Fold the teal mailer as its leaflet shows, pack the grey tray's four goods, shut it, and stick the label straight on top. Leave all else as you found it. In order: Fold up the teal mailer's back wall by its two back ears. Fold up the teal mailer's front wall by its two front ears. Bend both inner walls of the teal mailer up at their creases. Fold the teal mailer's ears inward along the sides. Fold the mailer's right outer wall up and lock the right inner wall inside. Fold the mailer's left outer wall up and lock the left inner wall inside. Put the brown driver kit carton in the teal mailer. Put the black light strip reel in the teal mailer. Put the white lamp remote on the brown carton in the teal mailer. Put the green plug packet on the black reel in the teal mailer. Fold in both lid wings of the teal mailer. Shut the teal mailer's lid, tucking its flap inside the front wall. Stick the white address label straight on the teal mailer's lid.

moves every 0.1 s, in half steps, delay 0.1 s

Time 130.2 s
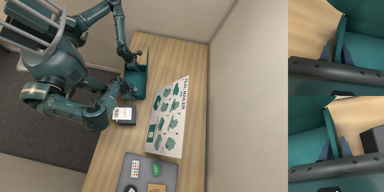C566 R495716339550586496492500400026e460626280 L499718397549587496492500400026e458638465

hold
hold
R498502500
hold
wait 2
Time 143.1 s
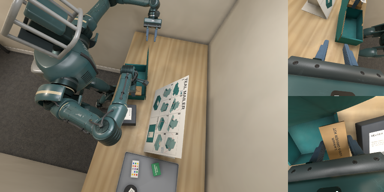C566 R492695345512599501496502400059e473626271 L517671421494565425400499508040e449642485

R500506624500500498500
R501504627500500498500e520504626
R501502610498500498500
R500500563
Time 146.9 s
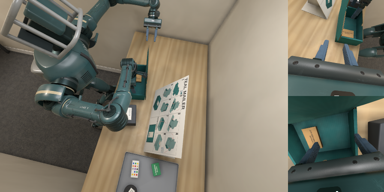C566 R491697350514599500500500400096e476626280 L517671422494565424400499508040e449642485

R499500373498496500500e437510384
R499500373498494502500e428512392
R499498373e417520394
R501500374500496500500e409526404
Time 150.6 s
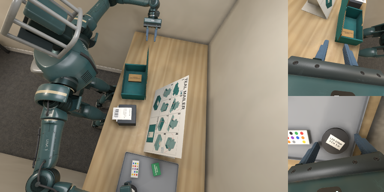C566 R491719201514599500514498401087e413652226 L517671422494565424400499508040e449642485

hold
hold
R497510504505500503497
hold
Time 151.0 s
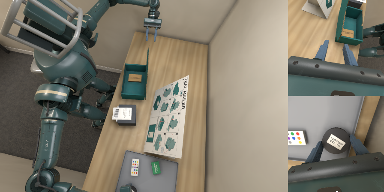C566 R491719201514599500514498401073e413652226 L517671422494565424400499508040e449642485

hold
R497510505504500501500
hold
hold
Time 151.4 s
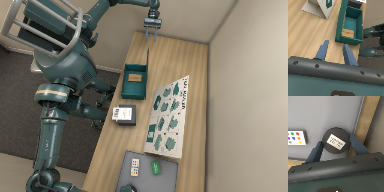C566 R491719201514599500514498401073e413652226 L517671422494565424400499508040e449642486

hold
R498472508
R498440518
R501436555
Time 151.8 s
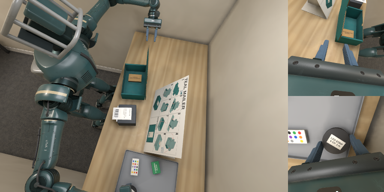C566 R491715202514599501514499401073e413652226 L517671421494565425400499508040e449642486

R500458594
R500472614500502502500
R499474620
R499474620500502500500
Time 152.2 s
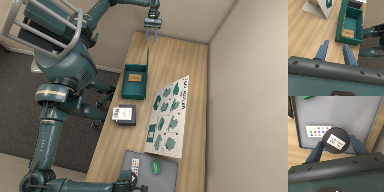C566 R491706222513599501513499401073e409652225 L517671422494565424400499508040e449642486

R499476620502504500500
R501478620
R501478620500504500500
R500478622500504500500e544482505
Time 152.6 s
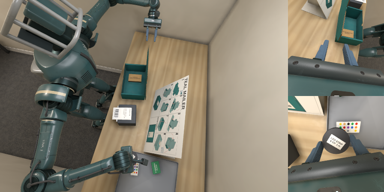C566 R490701248513599500511499401073e411651226 L517671421494565424400499508040e449642485

R500480622502504500500e553476509
R501482620502504500500e565472513
R500484622502504500500
R500486622500504500500
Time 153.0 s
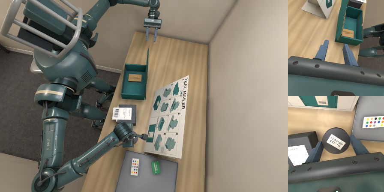C566 R490697274513599500508499400073e422647227 L517671422494565425400499508040e449642486

R501490620502506500500
R502492623502506500500
R502494623502506500500e599468556
R500498622e598464570
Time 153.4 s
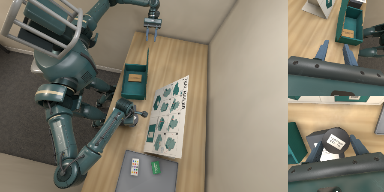C566 R490695300513599499504499400073e441641234 L517671421494565425400499508040e449642485

R502498623502504500500
R503500621502506498500
R503502621502506498500
R502504623502506498500
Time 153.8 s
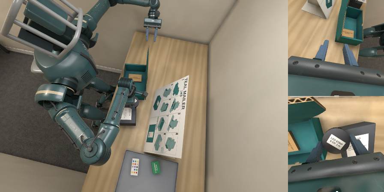C566 R491695326513599499500499400073e462634251 L517671421494565425400499508040e449642485

R502506623e566486611
R502508623500504500500e556488617
R502508613500506500500e543496611
R500506571
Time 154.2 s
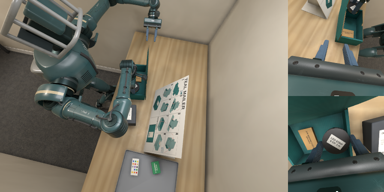C566 R491696352513599499496499400073e477632275 L517671422494565425400499508040e449642486

R499500524502500498500
R502498500
hold
R502506500
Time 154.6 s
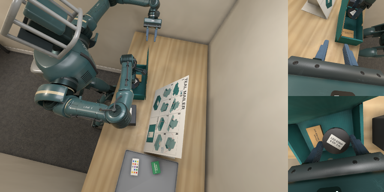C566 R491696358514599499496500400073e480632284 L517671421494565425400499508040e449642485

R500540498
R500576498
R500590498
R498586500e509540508
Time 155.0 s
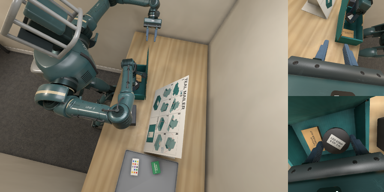C566 R491709358513599499496500400073e481639285 L517671422494565424400499508040e449642486

R498566500
R500546500500500500510
R500522500
hold
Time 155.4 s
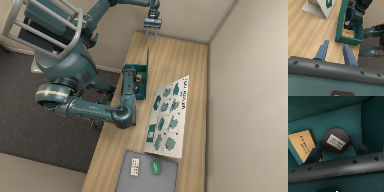C566 R491720358513599499496500400079e482644286 L517671422494565424400499508040e449643486

R500500500
hold
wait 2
R500452500
R500406498500500500479
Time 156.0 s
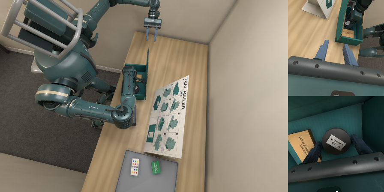C566 R491720358514599500496500400083e482644286 L517671422494565424400499508040e449643485

R502392490500504500500
R501408474500510500500e481448472
R503442433500522502500e472464437
R506476395502534502500e459486406
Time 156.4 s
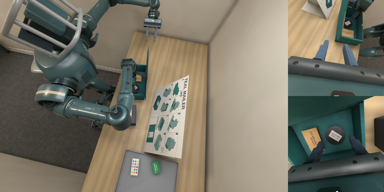C566 R491700355514599499492500400065e479634281 L517671422494565424400499508040e449642485

R507496373502542502500
R505500371500544502500
R505500373500546502500
R505500373500546502500
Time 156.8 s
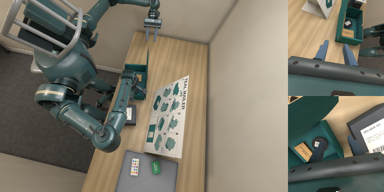C566 R492697330512599497465501406062e469633260 L517671421494565424400499508040e449642486

R505502371500546502500e420512419
R505502371498546502500e418512429
R505504373498546502500e420520439
R503506372498548502500e421522448
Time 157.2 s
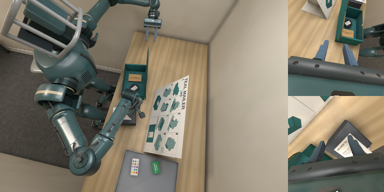C566 R494697303509599494435501424062e452637241 L517671422494565424400499508040e449642486

R503506372498548502500
R505508373498548502500
R505510371498548502500
R505512371496550501500
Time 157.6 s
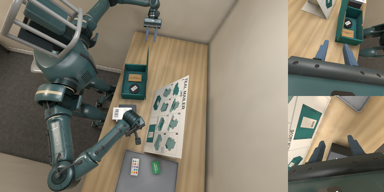C566 R495698276505599491413500451062e435642231 L517671422494565424400499508040e449642486

R504514374496548499500
R504516374496548499500
R504516374496550499500
R505516381496548497500e484504497
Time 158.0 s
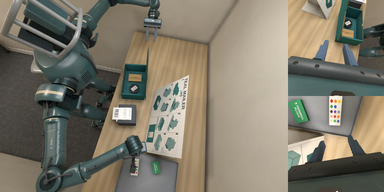C566 R496701248501599488401499486062e425647228 L517671422494565424400499508040e449642486

R505510425496528497500e492498498
hold
R504498501498500500500
R504498503
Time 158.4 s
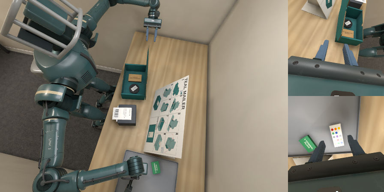C566 R496704232499599487400500508062e422647227 L517671421494565424400499508040e449642486

R502504502
R497528504
R495550505500502500500
R495556503
